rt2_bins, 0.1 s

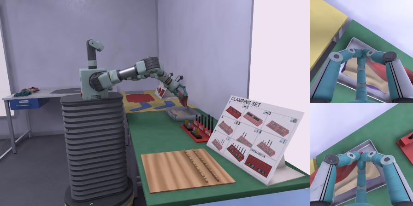R 656 -240 189, 70 -24 -67, -70 -38 -60, 0, tips 0 -12 145, 6 3 142, -5 3 142. L 698 -16 191, 74 -1 -67, 53 -60 60, 1, tips 0 10 145, 7 -2 144, -7 -4 144. Base. Camera -124 -1737 486, 33 92 -20, 94 -34 -3

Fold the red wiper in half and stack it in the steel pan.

0 137 126 127 127 124 128 255 128 128 128 128 128 128 128 128 128 137 127 127 127 124 128 255 128 128 128 128 128 128 128 128 128 128 128 128
